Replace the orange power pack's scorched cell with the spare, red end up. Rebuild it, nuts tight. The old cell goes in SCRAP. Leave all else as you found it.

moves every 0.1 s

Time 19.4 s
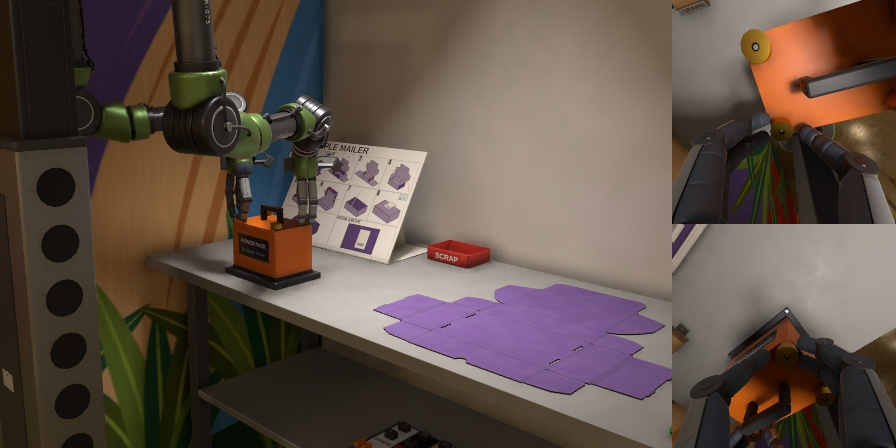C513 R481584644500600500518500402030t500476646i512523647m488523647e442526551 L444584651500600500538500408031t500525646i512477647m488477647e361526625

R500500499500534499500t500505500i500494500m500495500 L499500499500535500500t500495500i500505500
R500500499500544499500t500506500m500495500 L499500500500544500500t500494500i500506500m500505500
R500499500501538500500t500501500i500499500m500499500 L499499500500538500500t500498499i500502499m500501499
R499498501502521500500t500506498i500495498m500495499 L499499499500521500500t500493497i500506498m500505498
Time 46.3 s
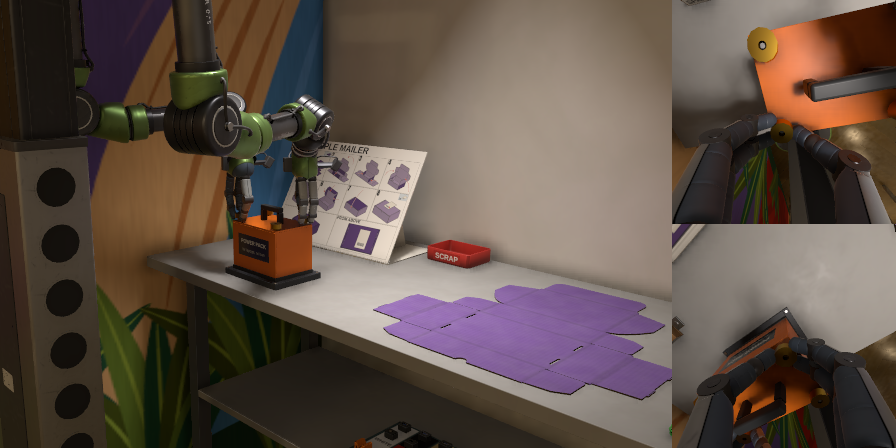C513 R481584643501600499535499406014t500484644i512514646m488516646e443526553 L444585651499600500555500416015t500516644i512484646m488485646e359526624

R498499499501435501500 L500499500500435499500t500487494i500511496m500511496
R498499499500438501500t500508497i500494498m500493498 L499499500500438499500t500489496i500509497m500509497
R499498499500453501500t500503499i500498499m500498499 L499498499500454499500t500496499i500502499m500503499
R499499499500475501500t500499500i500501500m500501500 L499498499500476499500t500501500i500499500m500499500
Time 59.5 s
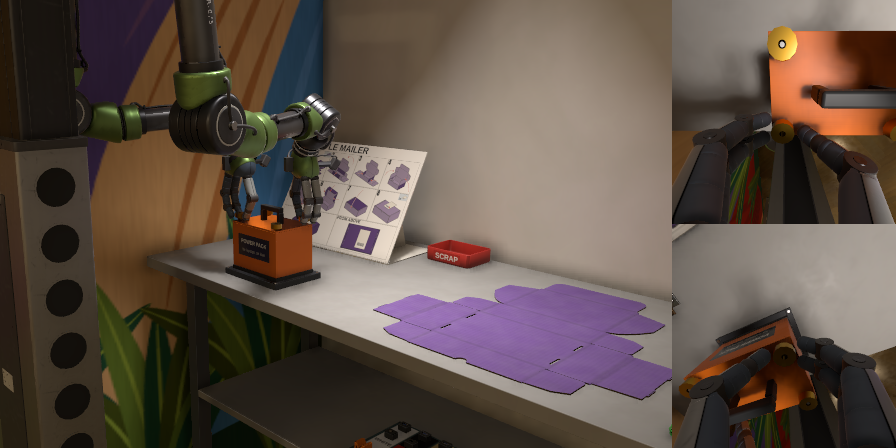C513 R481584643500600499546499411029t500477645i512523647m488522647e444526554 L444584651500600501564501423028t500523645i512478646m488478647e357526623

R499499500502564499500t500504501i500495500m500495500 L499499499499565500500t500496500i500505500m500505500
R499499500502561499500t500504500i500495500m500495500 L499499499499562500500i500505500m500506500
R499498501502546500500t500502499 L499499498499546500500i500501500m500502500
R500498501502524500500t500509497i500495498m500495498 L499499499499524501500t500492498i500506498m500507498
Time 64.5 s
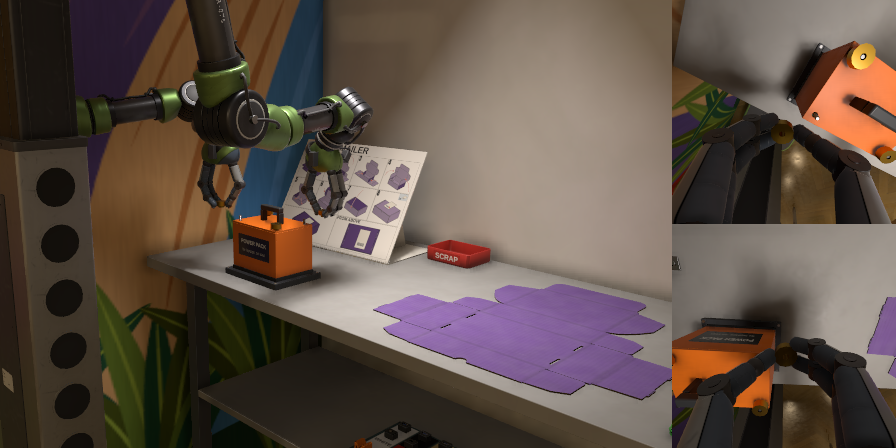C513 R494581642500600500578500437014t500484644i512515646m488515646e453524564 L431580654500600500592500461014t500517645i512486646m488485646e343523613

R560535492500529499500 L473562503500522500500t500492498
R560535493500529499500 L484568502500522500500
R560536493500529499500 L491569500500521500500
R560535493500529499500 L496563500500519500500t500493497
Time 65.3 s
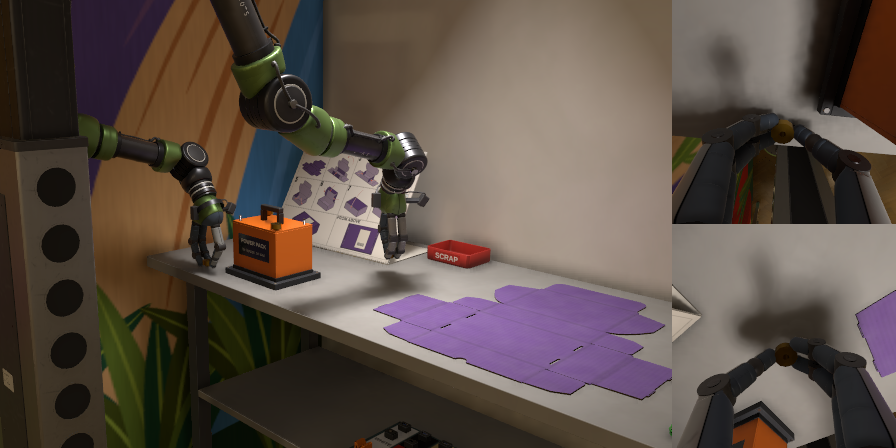C513 R532604639500600500526500403014t500484644i512515646m488515646e473517573 L424615654500600499571500430015t500517645i512485646m488485647e351525616

R529534495501520499500 Lt500501500i500499500m500499500
R516528497500513499500 L499503499t500502500i500498500m500498500
R507521498t500507498i500493497m500492497 Lt500503500i500497500m500497500
R502513499t500502499i500498499m500497499 Lt500504500i500496500m500495500
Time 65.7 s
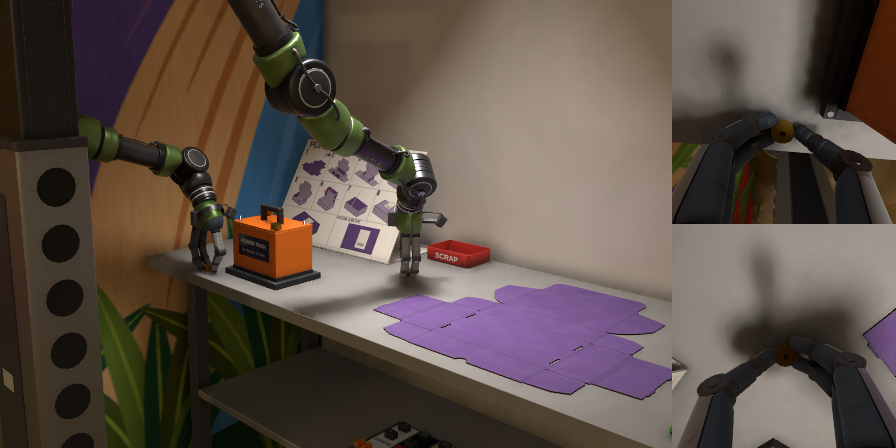C513 R539614638500600500509500400014t500484644i512515646m488515646e483510578 L424617654500600500571500429019t500519645i512483646m488483647e351525617

Rt500499500i500501500m500501500 Lt500506500i500494500m500492500
Rt500498500i500502500m500502500 Lt500507500m500492500
Rt500497500i500503500m500503500 Lt500506500m500493500
Rt500496500i500504500m500504500
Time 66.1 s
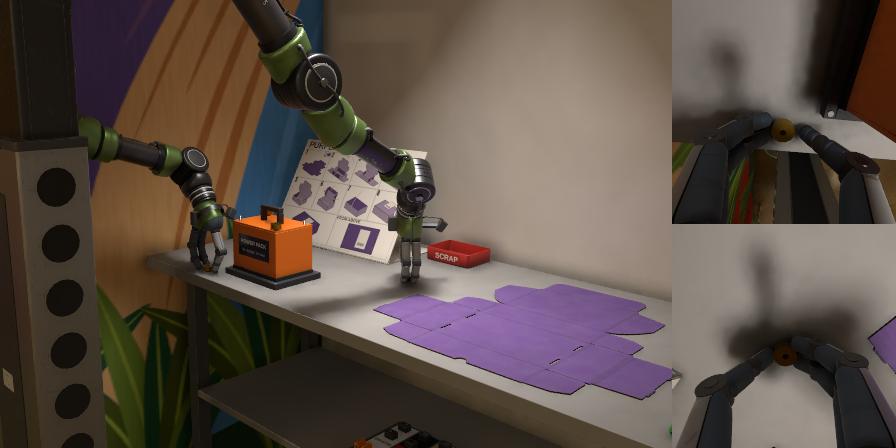C513 R540616638500600500508500400018t500481645i512517646m488517646e484508579 L424617654500600500571500429030t500525645i512479646m488477646e351525617

Rt500495500i500506500m500506500 Lt500500501m500499500
Rt500497500 Lt500495499i500504499m500505499
Lt500487496i500510497m500511497
Rt500499501 Lt500480492i500515495m500516495
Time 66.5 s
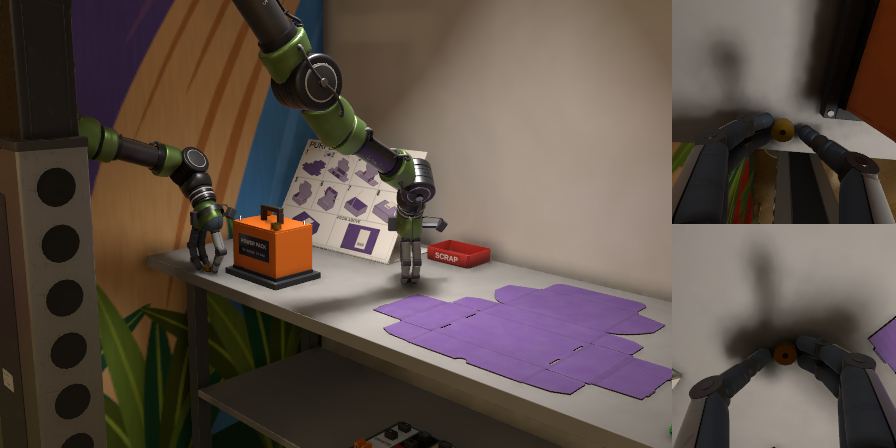C513 R540616638500600500508500400029t500477645i512522646m488522646e484508579 L424617654500600500571500429024t500521644i512482645m488479645e351525617

Lt500503501i500495501m500498501
Lt500509504i500491503m500493503
Lt500510505i500490503m500492503
R498499499 Lt500504502i500495501m500496501
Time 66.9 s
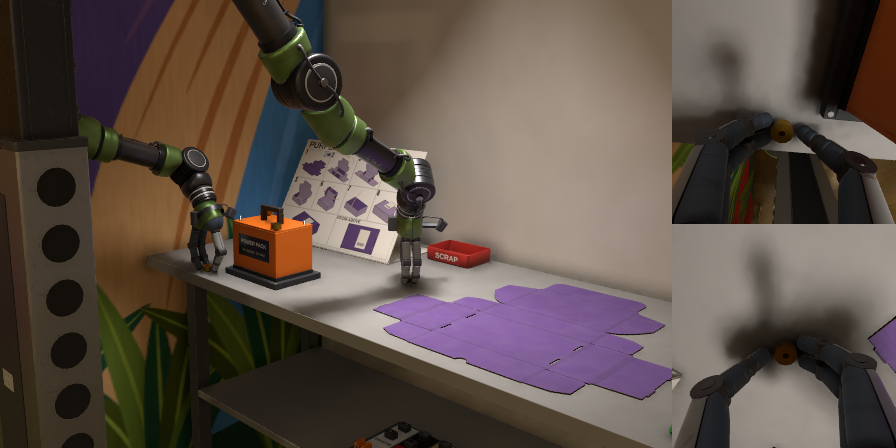C513 R540616638500600500508500400030t500476646i512523646m488523646e484508579 L424617654500600500571500429028t500523645i512478647m488478647e351525617

Lm500499500
Lt500502500i500501500
hold
hold
R497485500 L499488500500502500500i500501500
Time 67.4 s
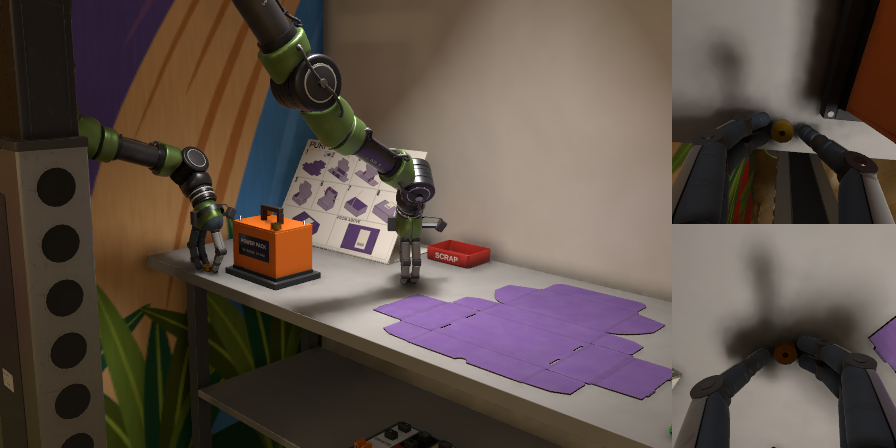C513 R539616638500600500508500400030t500476646i512523646m488523646e484509579 L424616654500600500571500429031t500524646i512476647m488477647e351525617

R492472499 L499474500500504500500
R477461497500498500500 L500456500500508500500
R459457494 L500443499500512500500t500499500
R444458492500497500500 L502436500500516500500
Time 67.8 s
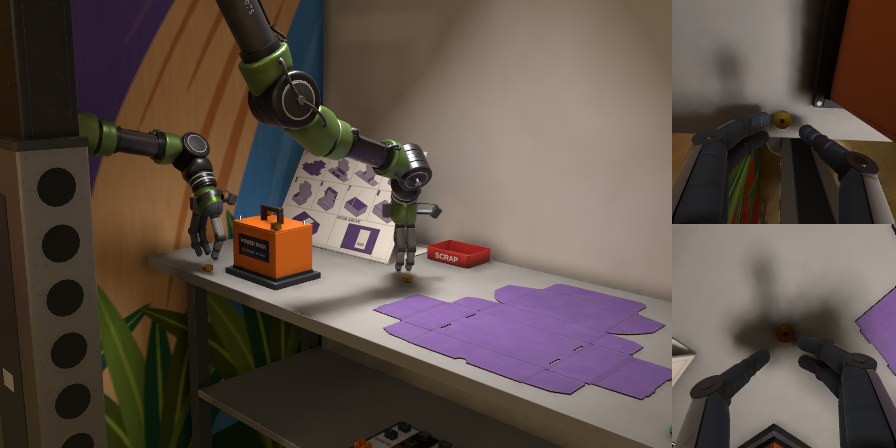C513 R534607637500600500509500400030t500476646i512523646m488523646e472517572 L425606655500600500566500425032t500525646i512477647m488477647e349524615

R436462492500497500500 L507433502500517500500
R433465492500497500500 L516435505499518500500
R432467492500497500500 L527439508499518500500
R431468492499497500500 L539450512500518500500
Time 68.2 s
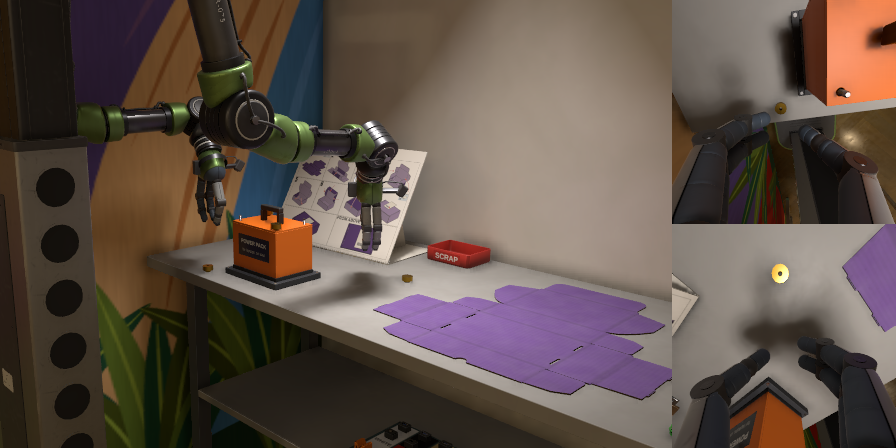C513 R515595635501600501513500401030t500476646i512523646m488523646e453524560 L429585656501600500550500414031t500524646i512477647m488477647e352525618

R431468492499496501500 L550461515500518501500
R431468492500496501500 L558473517500518501500
R431467491 L561483517500518500500
R431468491500497500500 L557496516500517500500
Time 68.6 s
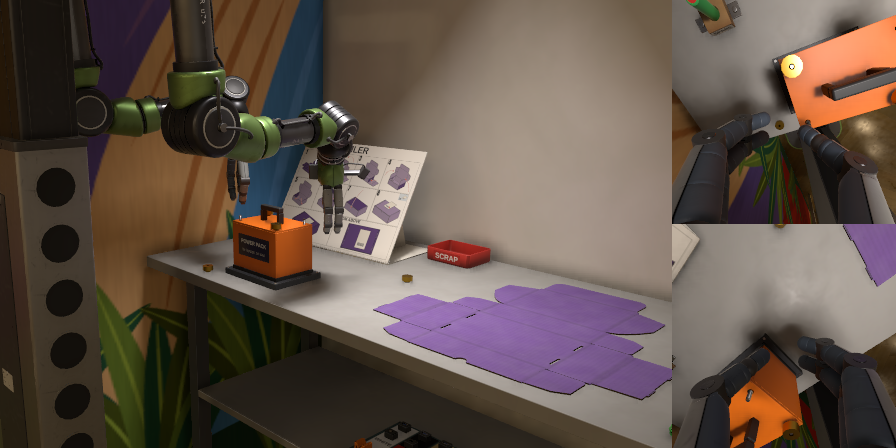C513 R493585632501600500516500401030t500476646i512523646m488523646e441526548 L445575661500600500532500405031t500524646i512477647m488477647e368526630

R432469491500497500500 L549507513500515500500
R435475492500497500500 L533517509500511500500
R440484493500497501500 L518523504
R457501495 L506523501500503499500
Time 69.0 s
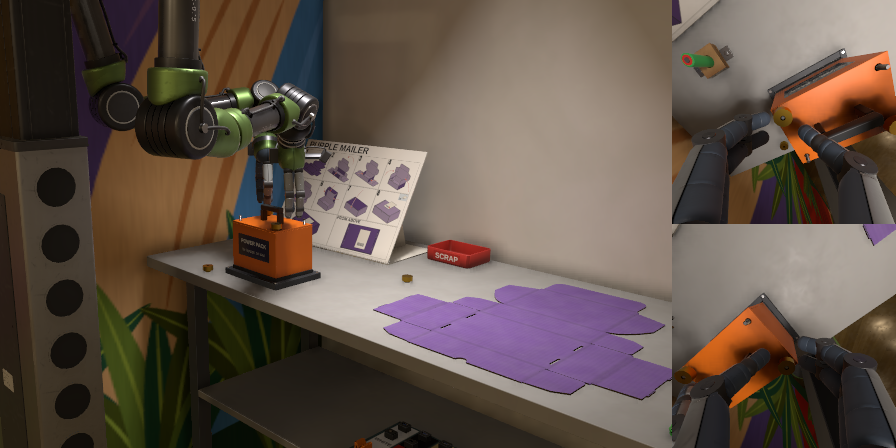C513 R473577630501600500519500402030t500476646i512523646m488523646e434525537 L458579665499600500519500402031t500524646i512477647m488477647e381524637

R474516496500498501500 L501519500
R489522498 L499512500
R496520499
R499513500
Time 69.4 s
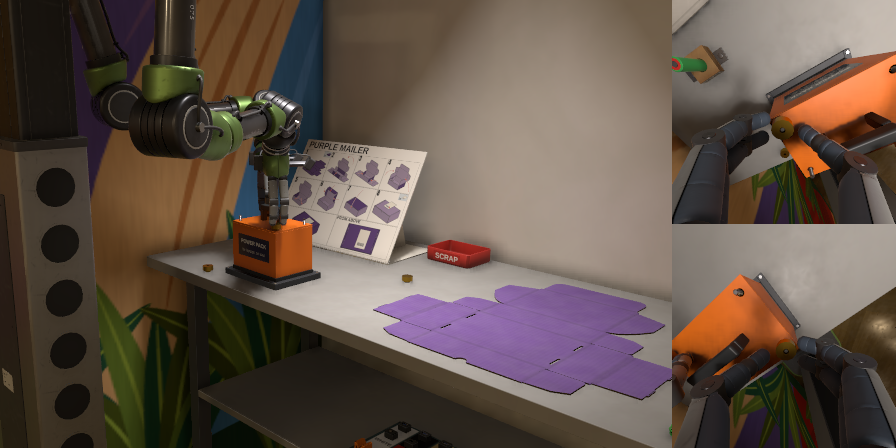C513 R467582629501600500521500402030t500476646i512523646m488523646e433525533 L458584665500600500518500402031t500524646i512477647m488477647e382523638

hold
hold
hold
hold
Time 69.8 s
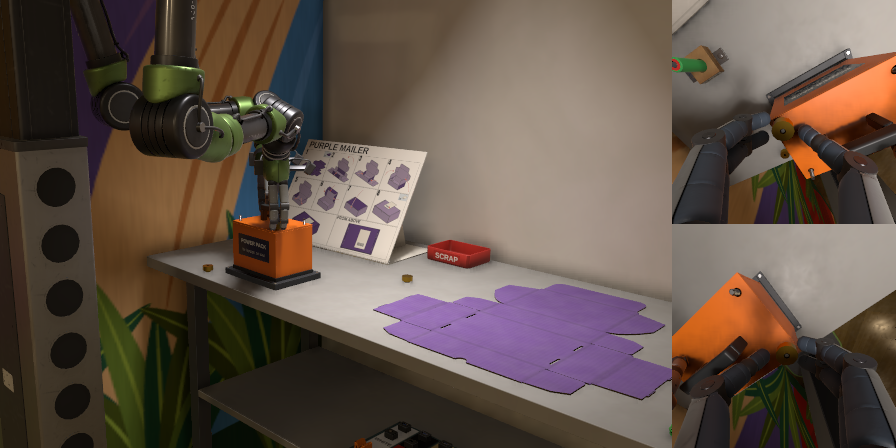C513 R467584629501600500521500402030t500476646i512523646m488523646e433525533 L458584665500600500518500402031t500524646i512477647m488477647e381524638

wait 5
R500500500
hold
hold
hold
R499500499t500505500i500497500m500496500 L500500498t500495500i500505500m500504500
R499500499500499500500i500496500m500495500 Lt500494500i500506500m500505500
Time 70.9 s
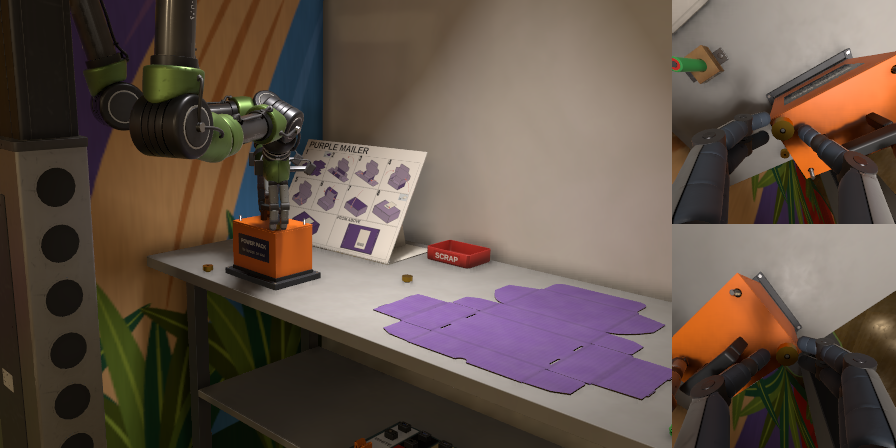C513 R467584629501600500521500402028t500477646i512522646m488522646e433525534 L458584665500600500518500402029t500523646i512478647m488477647e381524638

Rt500505500i500496500 Lt500494500i500506500m500505500
R499499499500496500500t500504500i500496500m500496500 L499499499500496500500t500499500i500501500m500502500
R498499499500480500500t500502499i500499500m500499500 L499499499500480500500t500494498i500505499m500505499
R498499499500462500500t500508497i500495499m500494498 L499500499500462500500t500489496i500509497m500509497
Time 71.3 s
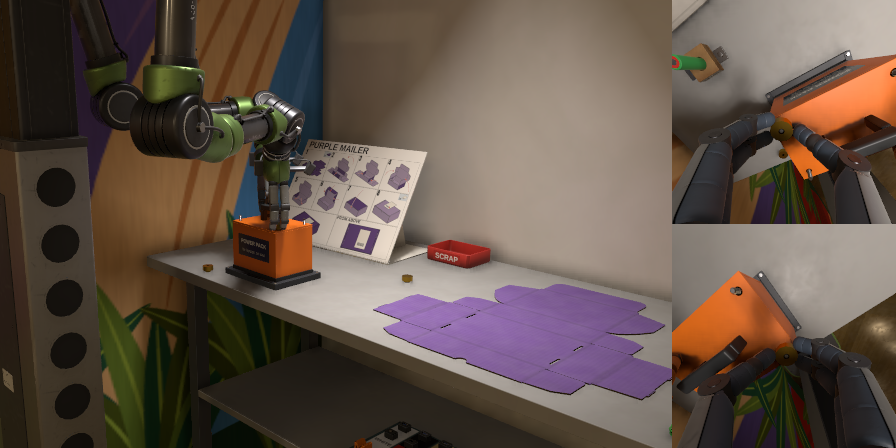C513 R467584629501600500527500404019t500482646i512518646m488518647e434525534 L459584665500600500523500403019t500518645i512482647m488482647e381524637

R498500499500447500500t500511495i500493497m500492497 L500500499500447500500t500486494i500511496m500510496
R498499500500440501500t500506498i500497499m500495499 L500499500500440500500t500489495m500507497
R499499499500437501500t500507497i500498499m500495498 L500499500500437500500t500490496m500506498
R499498499500436501500t500509497i500496499m500493498 L500499500500436499500
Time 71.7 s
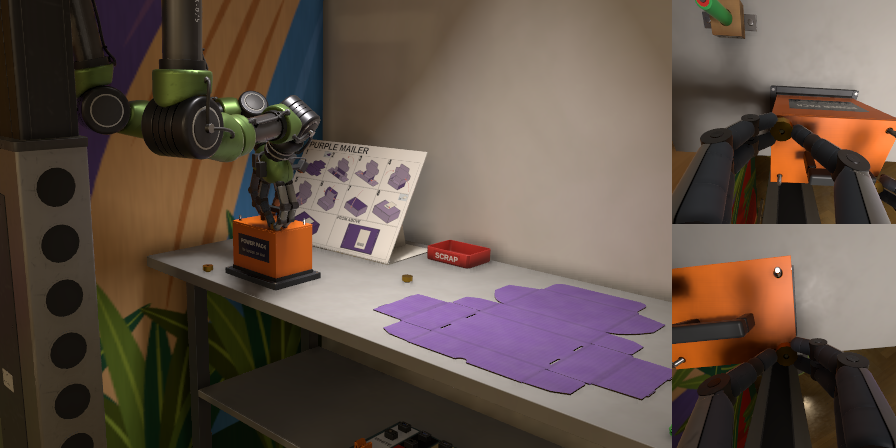C513 R466584629501600500576499435015t500484644i512516645m488517646e437526542 L459585665499600500574501432014t500516644i512484646m488485645e372525632

R499499499500436501500t500511496i500494498m500491497 L499499500500436499500t500489496m500507498
R499499499500439501500t500509496i500495498m500493497 L499499500500439499500t500491497i500507498m500505499
R499498499500454501500t500503499i500499500m500498500 L499499500500454498500t500497499i500502499m500502499
R499498499499476501500t500499500i500502500m500501500 L499499499500475498500t500501500i500499500m500499500
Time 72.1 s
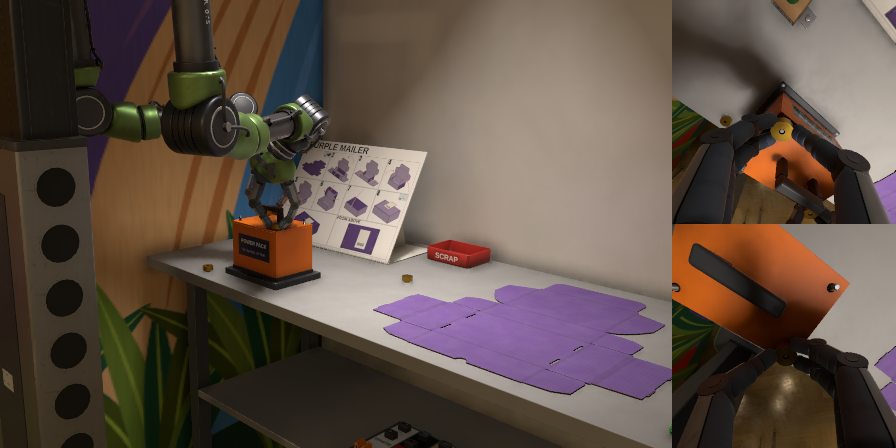C513 R466584629500600501600500494015t500484644i512515645m488517646e442526551 L459585665499600499600501490015t500516645i512484646m488485646e365526628

R499499499499507500500t500498500i500503500m500503500 L499499498501506499500t500502500i500498500m500497500
R500499500500533500500t500497500i500504500m500504500 L499499498501533500500t500503500i500497500m500496500
R500500500500551500500t500496500i500504500m500504500 L499499498500551500500t500504500i500496500m500495500
R500499500500560500500 L500499498500560499500t500505500i500495500m500496500
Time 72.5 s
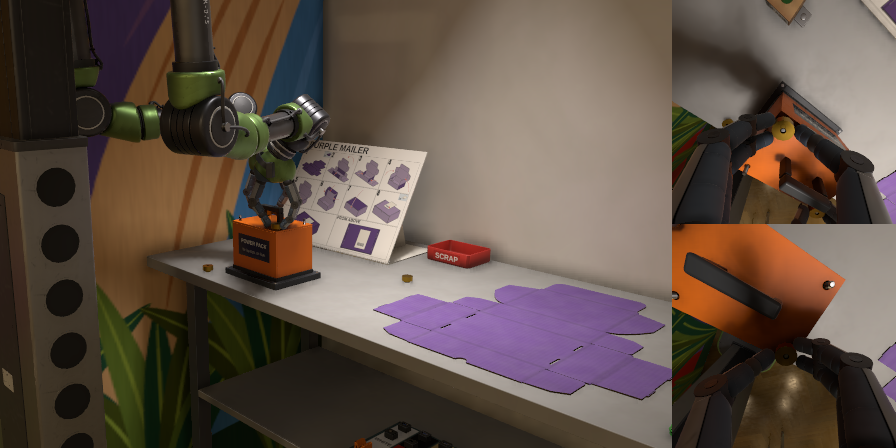C513 R466584629501600500597499474022t500480644i512519645m488521646e441526549 L459585665499600500596501471022t500520645i512481646m488481646e366526628

R500499500500563500500t500496500i500503500m500502500 L500499498499563499500t500505500m500496500
R499499500501564500500t500502501i500498501m500496500 L500499499499564499500t500497501i500504501m500503501
R499499500501564500500i500498501 L500498499499564499500t500497501i500504501m500503501
R499499500502560500500i500497501 L500498499499561499500t500496500i500505500
